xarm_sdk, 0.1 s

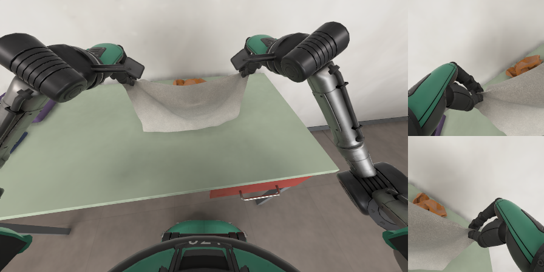R 539 -121 1081, 49 7 -87, 86 13 50, 1, tips 15 37 125, 22 51 126, 9 53 127, -12 47 122, -28 49 110. L 495 208 1079, 49 5 -87, -87 -7 -49, 0, tips 15 -39 124, 22 -52 126, 6 -52 126, -13 -47 122, -28 -49 110. Base. Head 0 46. Camera 133 0 1289, 60 0 -80, 0 -100 0
right.set_servo_cartesian([538.9, -120.7, 1081.4, 150.2, 0.1, 98.5])
right.set_gripper_position(5)
right.move_thumb(15.5, 36.5, 125.0)
right.move_index(21.5, 51.4, 126.0)
right.move_middle(8.7, 52.8, 126.5)
right.move_ring(-12.4, 46.8, 121.7)
right.move_little(-28.0, 48.5, 109.5)
left.set_servo_cartesian([494.6, 208.0, 1078.7, -150.8, 0.4, -85.1])
left.set_gripper_position(0)
left.move_thumb(14.7, -38.6, 124.4)
left.move_index(21.7, -51.8, 126.1)
left.move_middle(5.7, -51.8, 125.6)
left.move_ring(-12.5, -47.2, 121.9)
left.move_little(-27.9, -49.1, 109.6)
base.move(0.0, 0.0, 0.0)
head.move(0.0, 45.7)

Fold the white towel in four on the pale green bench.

right.set_servo_cartesian([538.8, -120.9, 1081.4, 150.2, 0.1, 98.5])
right.set_gripper_position(0)
right.move_thumb(21.8, 81.8, 98.5)
right.move_index(18.1, 24.2, 111.6)
right.move_middle(4.8, 38.6, 118.7)
right.move_ring(-12.4, 47.5, 121.7)
right.move_little(-27.9, 49.1, 109.5)
left.set_servo_cartesian([494.5, 208.0, 1078.8, -150.7, 0.4, -85.1])
left.move_thumb(21.6, -82.2, 98.5)
left.move_index(18.5, -25.0, 111.5)
left.move_middle(4.7, -38.9, 118.3)
left.move_ring(-12.5, -47.1, 121.9)
